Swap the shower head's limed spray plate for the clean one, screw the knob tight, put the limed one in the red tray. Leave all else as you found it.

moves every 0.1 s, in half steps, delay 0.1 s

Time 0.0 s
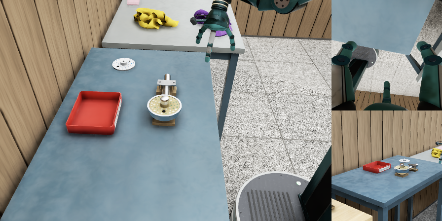C541 R552637509500600501536499593148t500416653i573542653m427542653e598573472

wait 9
R500498498
R495486490502508504500t500506500i495497500m505497500
R488474479507516509500t500512500i490494500m510494500
R483456463509526515500i490494500m510494500
R478444450510532519500t500509500i491495500m509495500
R470440436508538523500t500506500i491495500m509495500
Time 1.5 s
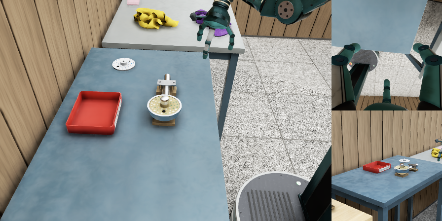C541 R549632505494600505547498589131t500426653i564537653m436537653e602581465

R463442425506540526500t500505500i491495500m509495500
R456452415500538526500t500505500i491495500m509495500
R452464410496534524500t500507500i491495500m509495500
R452476406492532523500t500508500i490495500m510495500
R451484404490528521500t500508500i490494500m510494500
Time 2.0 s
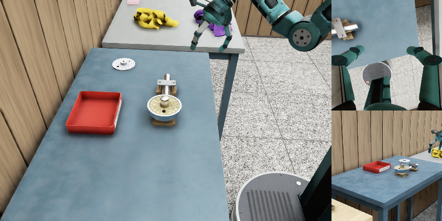C541 R539618484475596514573509567106t500435653i551530653m449530653e609592447

R449488404489526517500t500508500i490494500m510494500
R449492404487524513500t500508500i490494500m510494500
R449496404485522509500t500508500i490494500m510494500
R450500406484520505500t500508500i489494500m511494500
R448502406484520501500t500511500i489494500m511494500
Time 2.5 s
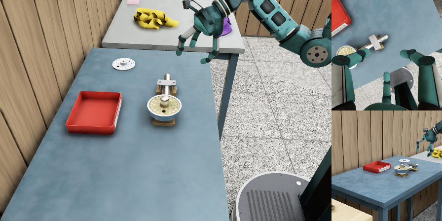C541 R523615455465593511586527543072t500449653i536521653m464521653e611596432

R448506406484520499500t500512500i495497500m505497500
R449508404484518497500t500512500i495497500m505497500
R450506406484516497500t500513500
R459504423486514497500t500505498i491495497m509495497
R471504448490510499500t500517494i477487489m523487489
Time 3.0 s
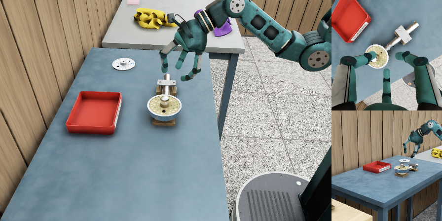C541 R509616429468595503592530524046t500467653i526515653m474515653e603594425

R485502471494506499500t500502499i498499499m502499499
Rt500511497i491495496m509495496
Rt500495503i513507505m487507505
hold
hold
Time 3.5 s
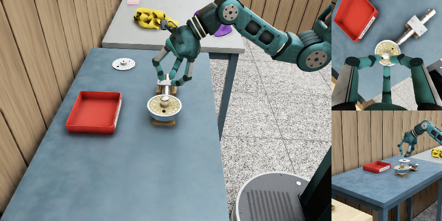C541 R507616424470595500594530519023t500476650i515509649m485509649e601593424

hold
hold
R498502500
R496508496499498490500
R489516493500498480500
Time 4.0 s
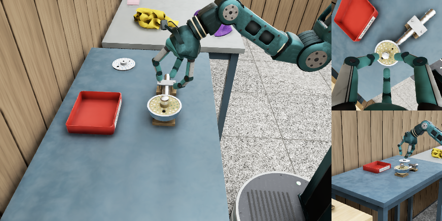C541 R507617424470596500594529519042t500471652i525515652m475515652e600592424

R483524489502498472500
R481532488501498466500
R485542489499498470500
R489550491498498478500
R495546494499498488500
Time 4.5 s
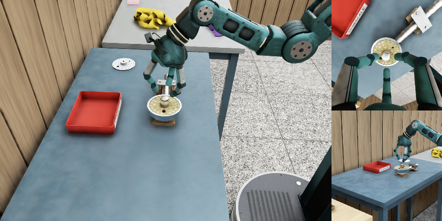C541 R503626421497600500598503521042t500471652i525515652m475515652e586584423

R500532498t500502500i499499500m501499500
R502518500t500508500i494496500m506496500
R500508500t500512500i491495500m509495500
Rt500512500i491495500m509495500
Rt500502499i497499499m503498499
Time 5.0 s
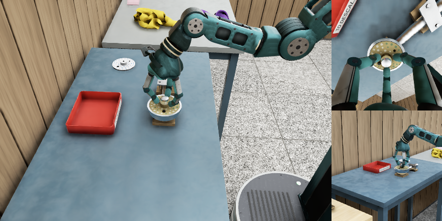C541 R503633421500600500598500522027t500479653i520511652m480511652e586584423

Rt500507496i490494495m510494495
Rt500515491i481489488m520488488
Rt500522488i475485483m526485482
Rm525486483
Rt500515493i483490490m517490490
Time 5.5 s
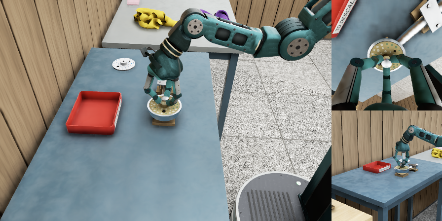C541 R503633421500600500598500522020t500482651i516509651m484509651e586584423

Rt500513494i485491491m516491491
R500494502
R500492502
Rt500515492i484490490m517489489
Rt500517491i481489488m520488487
Rt500519490i478487486m523486485
Rt500520489i477486485m524485484
R500492502500486500500i477486485m524485484
R500492502500448500500i478486485m524485484
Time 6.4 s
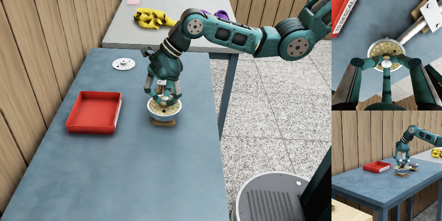C541 R503633421500600500597500526020t500482651i515509651m484509651e586584424

R500494502500416500500
R500494502500404502500
R500492502500400502500i478486485m523485484
R500494502500400500500i478486485m523485484
R500494502498402500500i478486485m523485484
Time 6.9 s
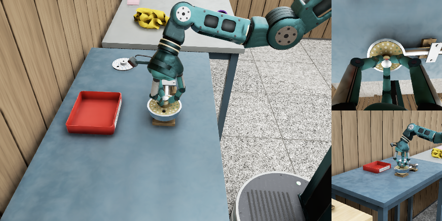C541 R503633421500600501552499586019t500482651i515509651m484509651e579579428

R500494502498402500500i478486485m523485484
R500492500500416500500t500513494i486491492m515490492
R502492500500450500500t500502499i498498499m503498499
R502494500498478498500t500499500i501500500m499500500
Rt500499500i501501500m499501500
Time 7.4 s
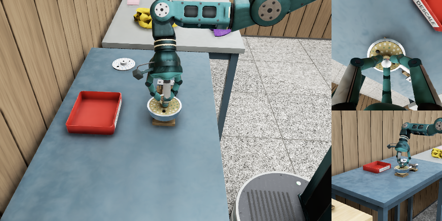C541 R503633421499600500487500599022t500480652i516509651m483510652e566564431

R502496500t500499499i501501499m499501499
Rt500499499i502501499m499501499
R502500500502514500500t500493500i507504500m493504500
R502502502502550500500t500490500i509505501m492505501
R502502500500582500500
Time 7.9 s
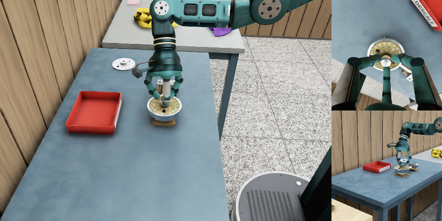C541 R503632421500600501502499600036t500473652i522513651m477513652e568567430

R502500500500596500500t500496500i505503501
R502500500500598500500
R502502498500598500500t500500501
R502502498500598500500t500502501i498499501m503499501
R502500498500598500500t500508500i492496500m507496500
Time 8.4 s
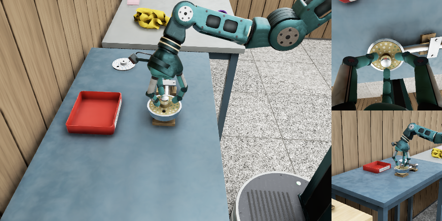C541 R503632421501600500574499567045t500468652i527515652m474515652e580580428

R500500498500586502500t500512500i490494500m510494500
R500500498500552502500t500512500i489494500m511494500
R500500500500520500500t500502499i498499499m503499499
Rt500507497i490494495m510494495
R500500500500488500500t500512494i485491491m517490490
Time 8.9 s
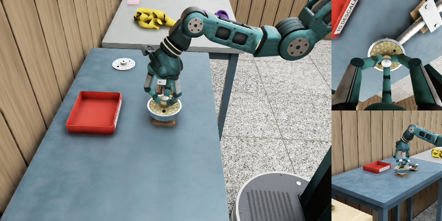C541 R503632421500600500598500521025t500479652i518510652m482511653e586584423

R500500500500450500500t500510496i488493494m514492493
R500498500500418500500t500511495i486492493m516491492
R500498502500404500500t500514493i483490490m518490489
R500498502500402500500t500516492i480489488m521488487
R500498500500402500500t500519490i478487486m523487485
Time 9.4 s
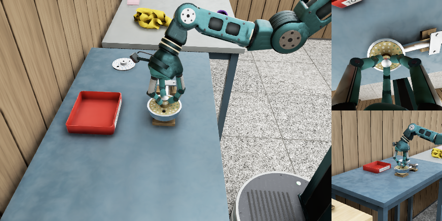C541 R503632421500600501561499579020t500480652i515509651m484509651e579579428

R500496500498402500500t500521489i476486484m525485483
R500496500498402498500
R500496500500414500500t500514493i483490490m517490490
R502496500500446500500t500503498i496498498m504498498
R502496500500478500500t500499500i501500500m499500500
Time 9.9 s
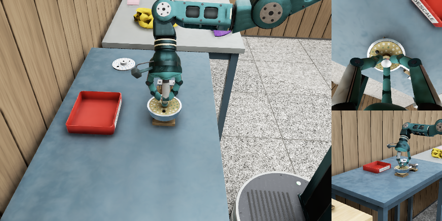C541 R503632421500600500490500600020t500481651i515509651m484509651e567566431

R502496500500494500500t500499500i501501500m499501500
Rt500498500i501501500m499501500
Rt500498500i501501500m498501500
Rt500493500i506504500m493504500
Rt500492500i510506500m492505500
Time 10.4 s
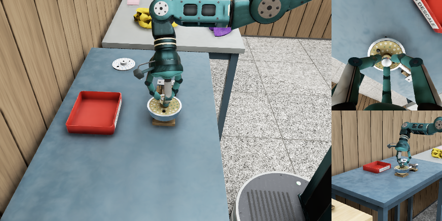C541 R503632421500600500485500599027t500477652i518511652m481511652e565563431

Ri508505501
R500502500
R500504500t500498501m498501501
R500504500
hold
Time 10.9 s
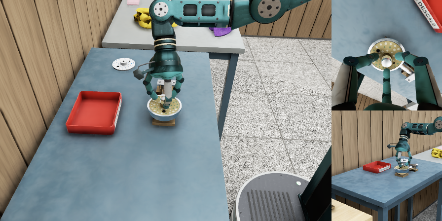C541 R503632421500600500485500599045t500469652i527516652m474515652e565562431

hold
R500500500500538500500
R500500500500576500500
R502500500500592500500
R502498500500596500500
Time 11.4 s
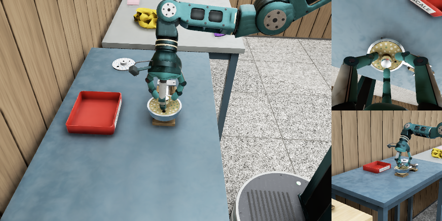C541 R503633421500600500521500598046t500468653i527516652m473516653e571570430

R502500498500598500500
R500500498500598500500t500502500i499499500m502499500
R500500500500598500500t500508500i494496500m507496500
R500500498500596502500t500513500i490494500m511494500
R500500498500568502500t500513500i490494500m511494500
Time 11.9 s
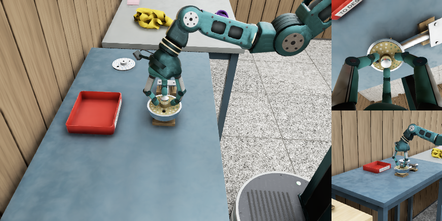C541 R503633421500600500594500534034t500475653i523513653m478513653e585584424

R500500498500530500500t500502499i497498499m502499499
Rt500505498i494497498m507496497
R500500500500498500500t500509496i490494495m511494494
R502500500500466500500t500512495i487492493m515492492
R502500500500428500500t500509496i489494495m512493494
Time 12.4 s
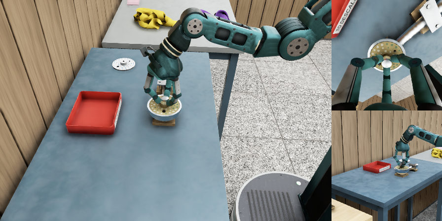C541 R503633421500600500597500525021t500481652i517510652m483510652e585584423

R502500502500408500500t500507497i492496496m509495496
R502498502498402500500i491495496m510494496
R500498502498402498500t500509496i490494495m512493494
R500500502500402498500t500510495i488493494m513493493
R500500502500402500500
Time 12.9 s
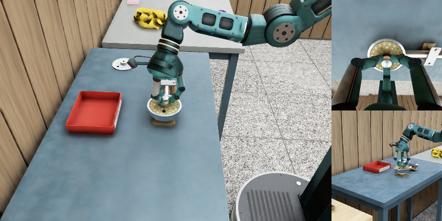C541 R503633421500600500536500593021t500481652i516509651m484509652e575574429

R502498502500404500500t500509496i490494495m511494494
R502498500498432500500t500504499i496498498m505497498
R502498500498468500500t500499500i501500500m499500500
R502498502500490500500m499501500
Rt500498500i501501500m498501500
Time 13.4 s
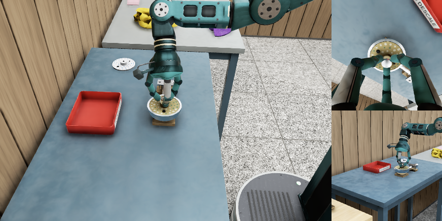C541 R503633421499600499486501599023t500480652i518510652m483510652e566563431

R500500500502530498500t500498500i502501500m498501500
R500500500500566498500t500496500i504502500m496503500
R500500500500588500500t500490500i509505500m491505500
R500500500500596502500i507504500
R502500500500598502500t500494500
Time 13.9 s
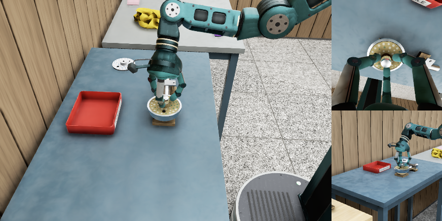C541 R503632421500600500535500594037t500472652i523513652m477513652e573572430

R502500498500598500500t500501500i501500500m500500501
R500500498500598500500t500508500i495497500m506496500
R500500498500598500500t500512500i491495500m510494500
R500500498500574500500t500512500i491495501m511494500
R500500498500536500500t500505500i491495500m504497500
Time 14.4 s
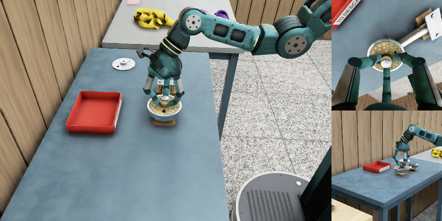C541 R503632421500600500595500531029t500478653i521512652m480512653e585583425

R502502500500510500500t500501500i496498500m502499500
Rt500502499i499499499m502499499
R502500500500474500500t500507497i495497497m508496496
R502500500500436500500t500510496i491495495m512493494
R500500500500412500500t500511495i490494495
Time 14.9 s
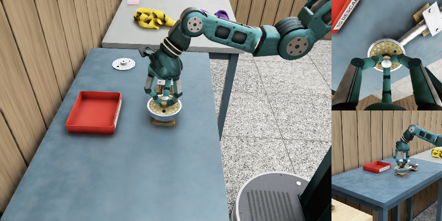C541 R503633421500600500590500543021t500481653i516509652m483510652e585583425

R500500500500402500500t500511495i489494495m512493494
R502498502500400500500t500512495i488493494m513492493
R502498502500402498500m514491493
R500500502500402498500
R502500502500402500500m513492493
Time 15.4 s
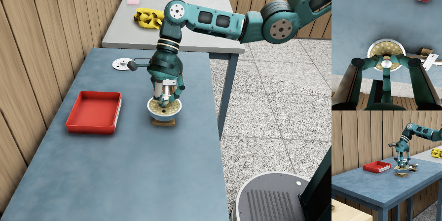C541 R503633421500600501530499595020t500481652i516509652m484509652e576575429

R502498502498426500500t500505498i495497498m506496497
R502498502498462498500t500499500i500500501m499500500
R502498502500486498500i501500500
Rt500498500i501501500m499501500
R502500500t500498499i502501499m498501499
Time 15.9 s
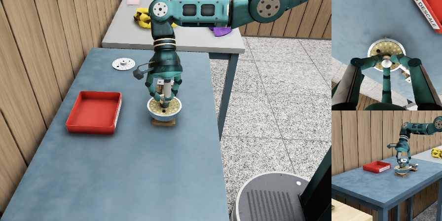C541 R503632421500600499485501599024t500479653i517510653m482510653e565562431

Rt500497499i503502499m497502499
Rt500491500i508505500m492504500
Rt500491500i510506500m492505501
Ri507504501
hold
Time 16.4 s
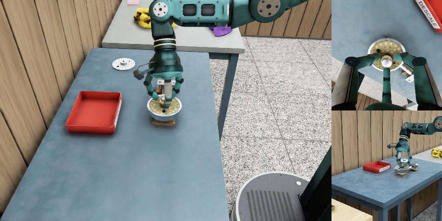C541 R503632421500600500485500599042t500470652i526515652m475514652e565562431

R500500500500502500500
R500500500500530500500
R500500500500566500500
R500500500500588500500
R500500500500596500500
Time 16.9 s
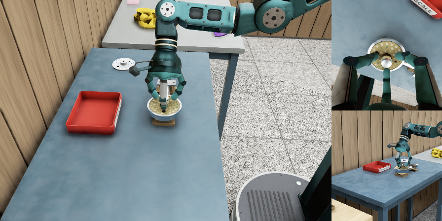C541 R503633421500600500517500598046t500469652i528516653m474515653e570569430

R502500500500598500500
R502500498500598500500i499499500m501499500
R500500498502598500500t500505501i494497500m506497500
R500500500502598500500t500511501i489494500m511494500
R500500498500574502500t500512500i489494500m511494500
